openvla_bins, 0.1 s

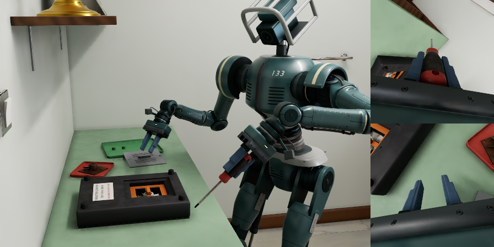R -161 105 1762, -43 85 -30, -80 -20 57, 36. L 124 124 1118, -70 71 6, -55 -48 -69, 31. Base. Camera 659, -1 -97 -25

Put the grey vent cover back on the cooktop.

127 123 147 128 142 132 83 128 128 128 128 128 128 1 128 128 128
